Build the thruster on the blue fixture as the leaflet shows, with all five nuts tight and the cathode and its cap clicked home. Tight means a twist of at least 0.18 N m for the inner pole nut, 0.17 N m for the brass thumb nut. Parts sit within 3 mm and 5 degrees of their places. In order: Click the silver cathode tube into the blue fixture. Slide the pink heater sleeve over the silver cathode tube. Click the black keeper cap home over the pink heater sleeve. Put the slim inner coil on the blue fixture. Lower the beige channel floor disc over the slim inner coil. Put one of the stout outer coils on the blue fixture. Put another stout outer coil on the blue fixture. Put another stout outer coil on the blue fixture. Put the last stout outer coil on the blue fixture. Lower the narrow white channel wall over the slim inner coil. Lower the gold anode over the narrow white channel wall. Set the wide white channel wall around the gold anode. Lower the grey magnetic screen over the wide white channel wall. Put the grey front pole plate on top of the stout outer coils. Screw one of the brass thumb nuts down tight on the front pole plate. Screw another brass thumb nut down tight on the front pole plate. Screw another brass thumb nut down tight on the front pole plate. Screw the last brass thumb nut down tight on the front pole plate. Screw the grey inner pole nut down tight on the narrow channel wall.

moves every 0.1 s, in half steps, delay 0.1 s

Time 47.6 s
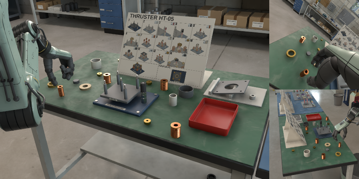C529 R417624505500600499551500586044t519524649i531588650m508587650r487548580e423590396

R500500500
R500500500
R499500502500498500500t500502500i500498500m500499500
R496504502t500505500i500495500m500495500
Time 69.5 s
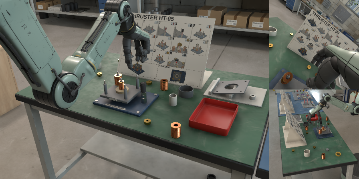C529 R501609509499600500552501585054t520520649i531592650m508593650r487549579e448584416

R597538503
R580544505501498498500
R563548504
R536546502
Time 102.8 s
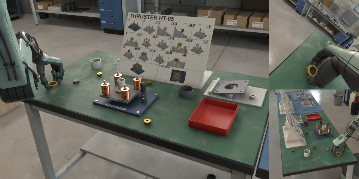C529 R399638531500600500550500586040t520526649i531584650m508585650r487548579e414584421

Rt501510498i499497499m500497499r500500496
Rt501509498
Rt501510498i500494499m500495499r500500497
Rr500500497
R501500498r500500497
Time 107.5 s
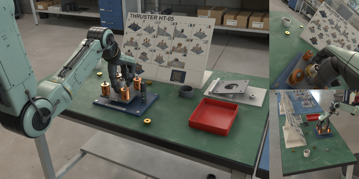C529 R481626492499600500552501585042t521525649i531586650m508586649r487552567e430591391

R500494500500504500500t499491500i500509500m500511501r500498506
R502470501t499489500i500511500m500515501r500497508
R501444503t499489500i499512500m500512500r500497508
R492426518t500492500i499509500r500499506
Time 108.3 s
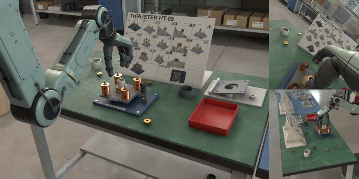C529 R475609504499600500552500586075t520509649i530603650m508603649r487548579e435588406

R451512610500488500500
R452512608501486498500
R452510608503486499500
R452512608503486499500
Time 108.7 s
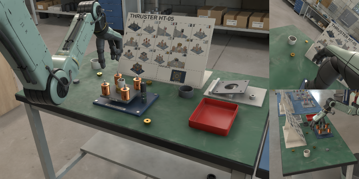C529 R465611528499600499543501590075t520509649i530603650m508603649r487548580e436583424

R452514608503486499500
R453512607503488499500
R455512603504488500500
R457512595504490500500
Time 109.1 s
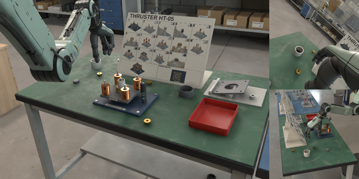C529 R455614552500600498534501594075t520509649i530603650m508603649r487548580e435573442

R462512586504492500500
R467514578503492499500
R472518565503494499500
R476518553504496500500
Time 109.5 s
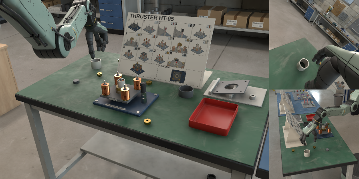C529 R446617571500600499528501596075t520509649i530603650m508603649r487548580e433560457

R482524543504496500500
R490534526
R497534510
R500520500
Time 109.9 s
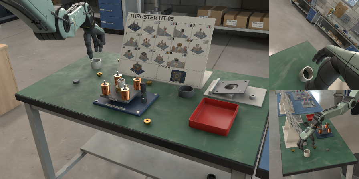C529 R443623578500600499526500597075t520509649i530603650m508603649r487548580e433553464

hold
hold
R502500501500500500500
R502502501t500502500i500499500m500499500
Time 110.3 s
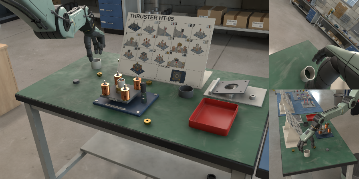C529 R443625578500600500526500597075t520509649i530603650m508603649r487548580e433553464

R502512501t500505500i500496500m500496500
R501526498t500509500i500492500m500492500
R502528501t500511500i500490500m500490500
R502526501t500511500i500489500m500489500
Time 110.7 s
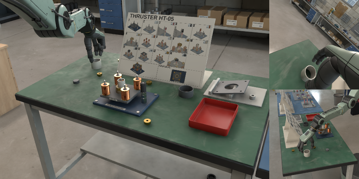C529 R443628579500600500526500597063t520515649i530597650m508598649r487548580e433551465

R500522500t500510500i500489500m500489500
R498518499t500508500i500495500m500496500
R499512497t500499500i500499500m500501500
Rt501503499i500499499m500500499r500500499
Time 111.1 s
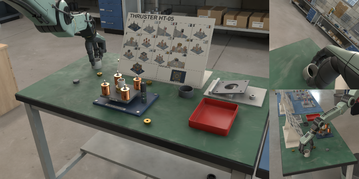C529 R443632579500600500526499597048t519522649i531589650m508589650r487548580e433548467

Rt501507499i500496499m500497499r500500496
Rt501509498m500495499
Rt501510499i499494500m500495500r500500496
Rr500500497
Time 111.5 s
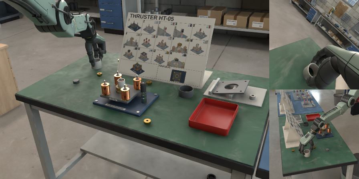C529 R443633579500600500526500597047t520523648i531589650m508589649r487548576e433549467

Ri499494499r500500497
R500500500r500501497
R503488495r500501497
R504472489
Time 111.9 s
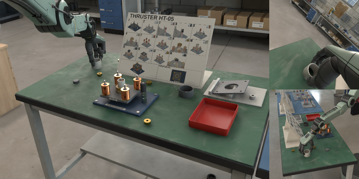C529 R443632579500600500526500597047t520523649i531588650m508589650r487549572e433551465

R509462480500502500500r500501497
R514464467
R518470460499502502500
R522472453499504502500r500501498
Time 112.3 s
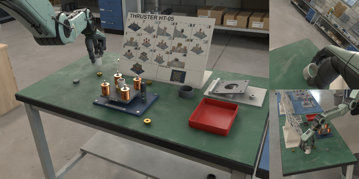C529 R446625573500600501527499596047t520522649i531588650m508589650r487550569e434561456

R526472443498506499500
R528472435498506499500
R533468427499506502500
R538464418497506501500
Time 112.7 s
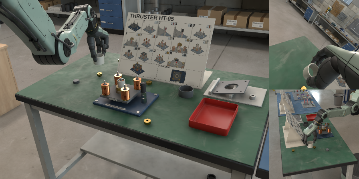C529 R451619560500600501531499595047t520522649i531588650m508589650r487551567e435572443

R542464411498508499500
R543462405498510499500
R546460400497512501500
R547458398497510501500
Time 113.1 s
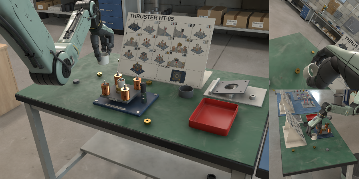C529 R460610540500600501537499593047t520522649i531588650m508589650r487551567e436581427

R547462398497510501500
R548466396497510501500
R548472396496510500500
R549480394496510500500
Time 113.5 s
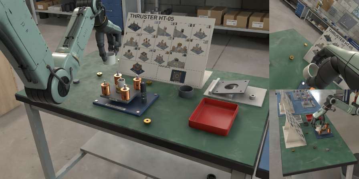C529 R470602517500600502544499590047t520522649i531588650m508589650r487551567e437586413

R546492400497508501500
R541506413497506501500
R531520435498504499500
R517532462
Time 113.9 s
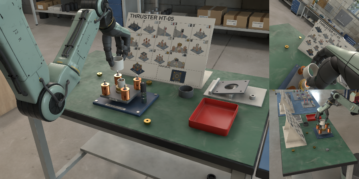C529 R479601496500600501549499587047t520522649i531588650m508589650r487551567e435590400

R509530484498502499500
R502516497
R500506500
R500500500498500499500
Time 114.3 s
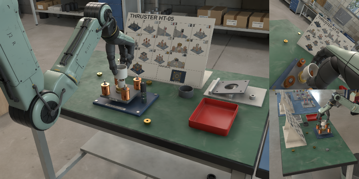C529 R481606492500600501550500587047t520522649i531588650m508589650r487551567e433590397

hold
hold
R500504500499500497500
R500508500499500495500
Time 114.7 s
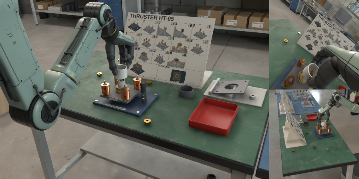C529 R481606492501600500550500587047t520522649i531588650m508589650r487551567e433590397

R500512500m500495498r500501500
R500518500501500498500
R500530500
R500538500
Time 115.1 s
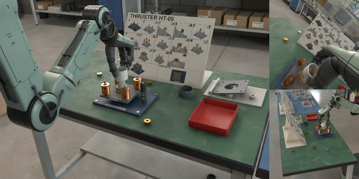C529 R481610492503600499550499587046t520522649i531588650m508588649r487552567e432590395

R500542500
R500540500
R500530500
R500518500
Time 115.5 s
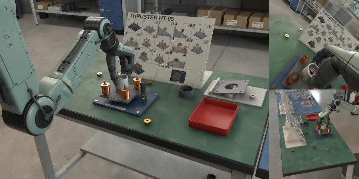C529 R481619493503600499550499587047t520522649i531588650m508588649r487552567e430591392

hold
hold
R498502499500502500500t501508499i500497500m500497500
Rt500503500i500499500m500499500
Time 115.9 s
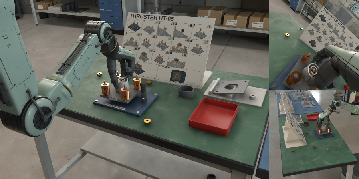C529 R481620493503600500550499587046t520522649i531588650m508588649r487552567e430591392

R500502500500502500500t500499500i500501500m500501500
R500502500500504500500
R500502500500504500500t500499500i500501500
Rt500499500m500501500
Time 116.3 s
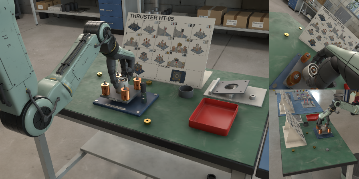C529 R481620492503600499552499585050t520521649i531589650m509590649r487552567e430591392

R500500500500502500500t500497500i500503500m500503500
R500494500500504500500t500493500i500507500m500507500r500499503
R500472500t500491500i500510500m500510500r500499506
R504448500t500490500i500511500m500511500r500499506
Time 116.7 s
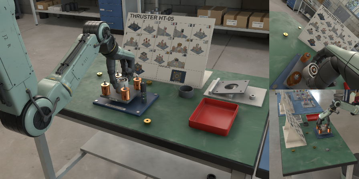C529 R481619492503600499554499584059t519516649i531594650m509594650r487551569e430591393

R533442503t500491500i500511500m500510500r500499507
R566448506r500499506
R593468507499498502500r500498505
R609490507
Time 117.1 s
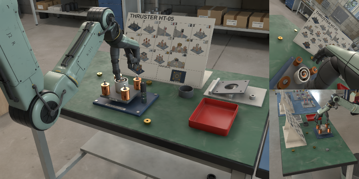C529 R490608493503600500554499584080t519506649i531606650m509606650r487550577e438589402

R613504507499498502500r500499502
R612512506502498501500
R612522506502498501500
R609530507500498500500
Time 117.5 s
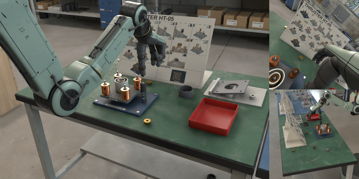C529 R515609494500600500552500585082t519506649i531607650m509606649r487548580e451585410

R606536508501498498500
R600542507503498499500
R585546505
R564548505501500498500
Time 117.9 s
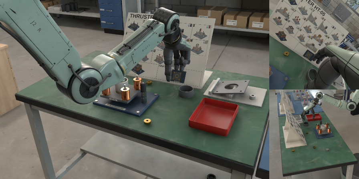C529 R538618496499600500550501586082t519506649i531607650m509606649r487548580e464579415

R537546503
R515540502
R499524502
R497508501
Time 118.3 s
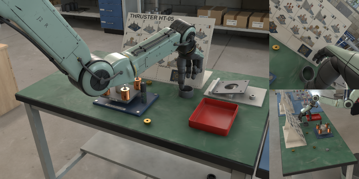C529 R545627496499600500550501586082t519506649i531607650m509606649r487548580e467577415

hold
hold
R497514501t500501500i500498500m500498500
R497526501500498500500t500505500i500495500m500495500
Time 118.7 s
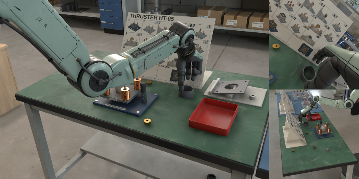C529 R545628496500600500550500586081t519506649i531606650m509606650r487548580e466578415

R499530502t500508500i500492500m500491500
R500524500t500510500i500490500m500490500
R500520500t500511500i500489500m500489500
R500516500t500510500i500489500m500490500
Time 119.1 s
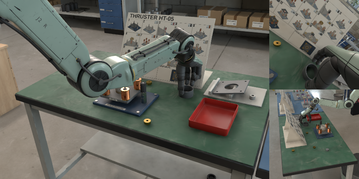C529 R545634496500600500550500587063t520514649i531597650m509596650r487548580e466578415

R500508500t500509500i500495500m500499500
Rt500498500i499500500m499500500
Rt500503499i499499499m500498499r500500499
Rt501506499i499496499m500495499r500500496
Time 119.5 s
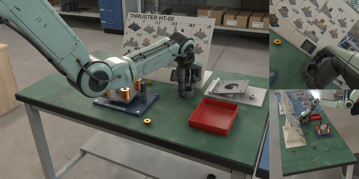C529 R545635496500600500550500587056t519518649i531593650m508593650r487548580e466578415

Rt501509499i500495499m500494499
Rr500500496
Rt500510499i500494500m500494499r500500497
R498498499r500500497
